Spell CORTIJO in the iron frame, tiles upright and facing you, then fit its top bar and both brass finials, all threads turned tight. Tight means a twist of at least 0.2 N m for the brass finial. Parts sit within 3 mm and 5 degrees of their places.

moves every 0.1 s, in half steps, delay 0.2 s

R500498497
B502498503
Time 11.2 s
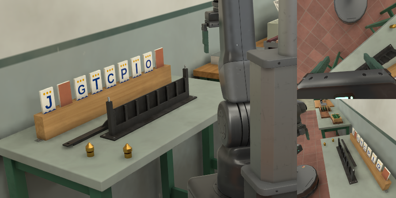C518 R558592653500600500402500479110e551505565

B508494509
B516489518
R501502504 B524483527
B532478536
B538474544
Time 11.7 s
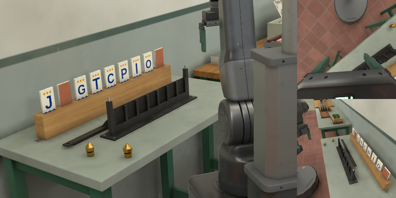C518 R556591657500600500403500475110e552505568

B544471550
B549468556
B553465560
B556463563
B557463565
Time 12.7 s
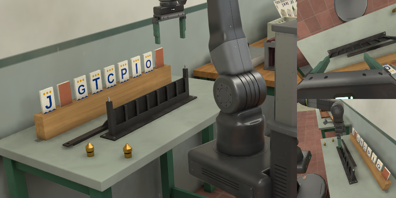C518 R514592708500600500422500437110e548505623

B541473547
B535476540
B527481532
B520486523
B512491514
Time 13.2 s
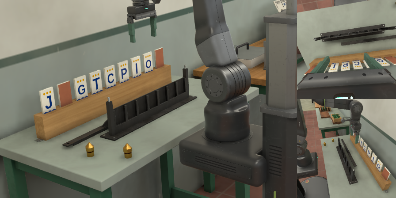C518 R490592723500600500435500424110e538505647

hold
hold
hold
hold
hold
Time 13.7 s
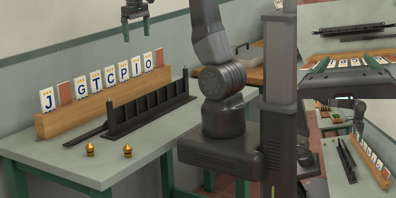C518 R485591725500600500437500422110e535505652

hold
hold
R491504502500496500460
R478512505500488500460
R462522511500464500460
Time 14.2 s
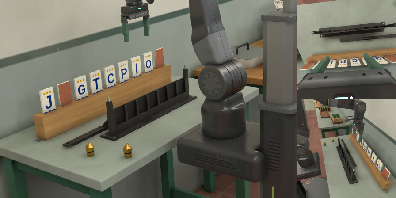C518 R485592725500600500437500422110e535505652

R452528514500438500460
R449530516500422500460
R450530515500416500460
R452530514501414502500
R452530514501414502500
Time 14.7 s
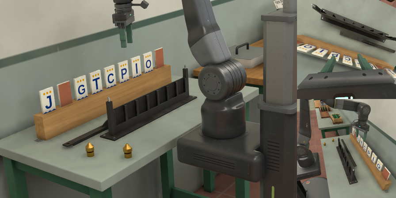C518 R473598729501600500482500402070e527509658

R452530514501414502500
R452532514500416500500
R453536513500422500500
R458540512500430500500
R472536507501456502500
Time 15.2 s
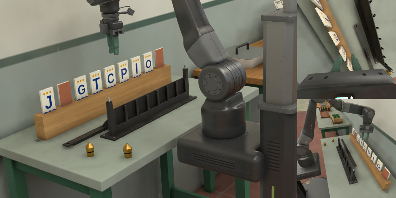C518 R460607733501600500558500418030e515515666

R488530502501482502500
R499518498
R502510499
R502502499500500500500
hold
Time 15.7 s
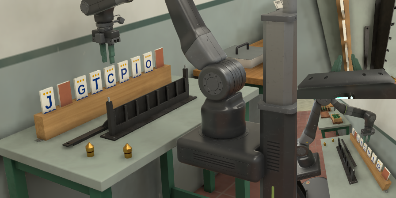C518 R454616735500600500578500437030e509519670

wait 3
R503498497
hold
hold
R502498499
hold
hold
R502508499
R500518497
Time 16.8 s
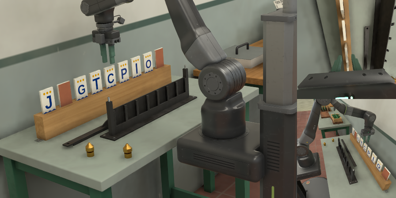C518 R454616735500600500578500437030e509519670

R500532497
R502538499
R502534499
R502522499
R502510499
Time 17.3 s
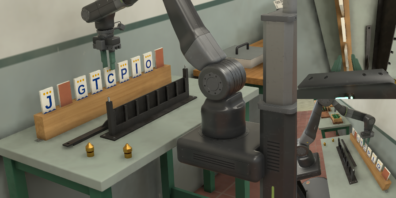C518 R454623735500600500578500437030e507520671

R502504499
hold
R502500499
R502500499500500500476
hold
R502498499
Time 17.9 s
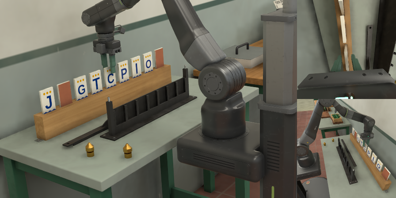C518 R454626735500600500578500437030e506521672

hold
hold
hold
hold
hold
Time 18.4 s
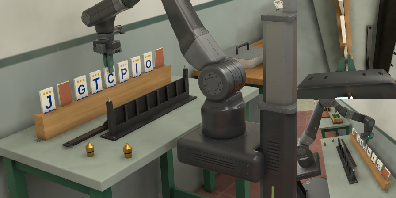C518 R454626735500600500578500437007e506522672

R502496499
R502486499
R502474499
R502456499
R503440495
R514434473
R523440447
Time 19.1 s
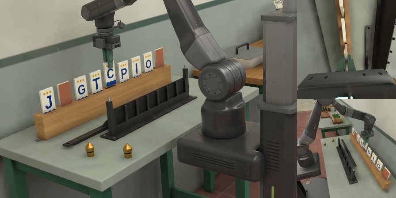C518 R454619735500600500578500437007e507520671

R530458423
R529476409
R524488400
R520494398
R517500398498500501500
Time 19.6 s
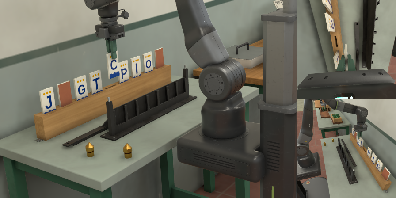C518 R461608717500600501578500437007e518511658

R515502396
R514506398
R512508399
R508512400
R507516401
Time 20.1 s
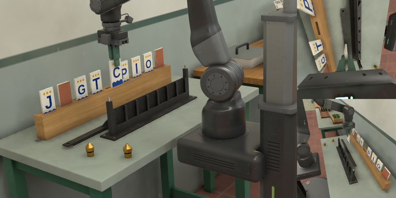C518 R465609689500600500578501437007e530505644

R505524412
R504528429
R501528457
R500524482
R501516494
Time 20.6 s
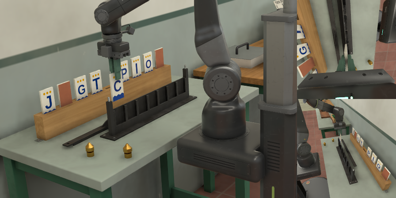C518 R466615666500600500578500437007e536503637

R502508499
R503504500
hold
hold
R500498500
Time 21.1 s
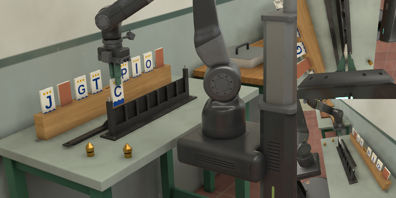C518 R466618665500600500578500437007e535504636

hold
hold
hold
R501500502
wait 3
R500506500
R500514500
R500520500
R502522499
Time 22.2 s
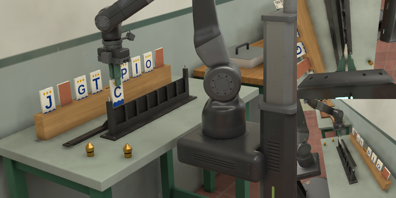C518 R466619665500600500578500437007e534504637

R502534499
R501546502
R501552502
R503552500
R502538499
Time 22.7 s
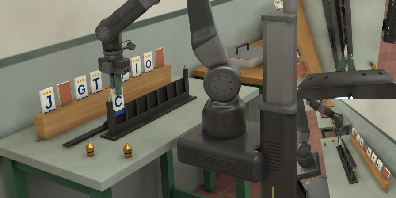C518 R466629665500600500578500437007e527505638

R502524499
R500512500
R501506502
hold
hold
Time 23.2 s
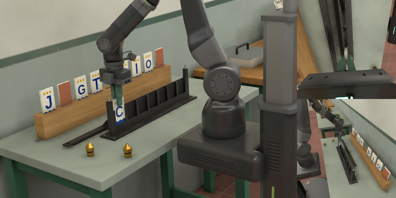C518 R466637665500600500578500437007e520508639

hold
R502502499500500500523
hold
hold
hold
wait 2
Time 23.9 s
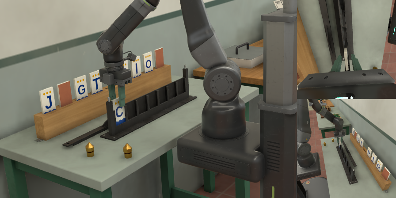C518 R466637665500600500578500437030e519508639

R501492502
R501480502
R503458503
R502432506
R509424529
R517436564
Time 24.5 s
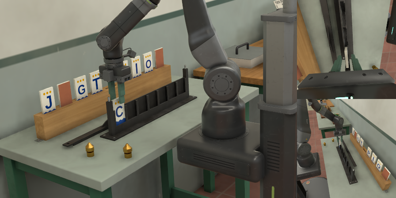C518 R466633665500600500578500437030e523507639

R523456590
R524470602
R524476605
R525480606
R525484606
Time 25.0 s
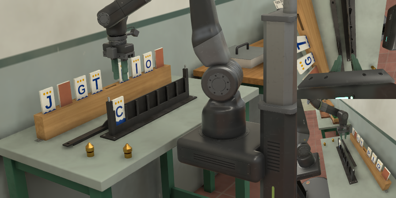C518 R470618683500600500578500437030e532505642

R525486606
R525486606
R525488606
R527490605
R527490605
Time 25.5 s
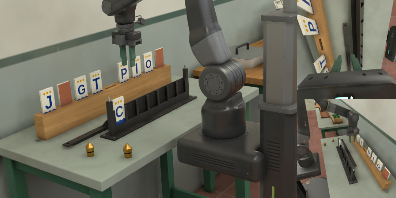C518 R476613712500600499578500437030e529507652

R525490606
R524492605
R524494605
R527496605
R527500605
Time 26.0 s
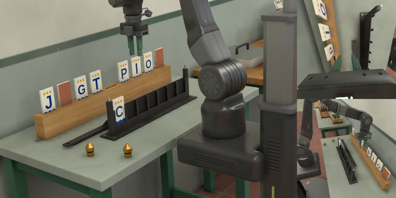C518 R483611741500600499578500437030e524512668

R526502603
R524508602
R524516602
R522534583
R514556551
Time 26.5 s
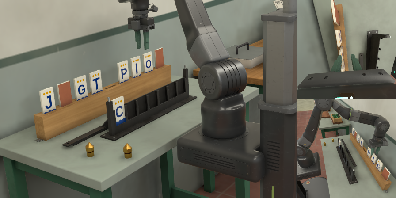C518 R490611770500600500578500437030e521523688

R504558520
R501544504
R500526497
R500514497
hold
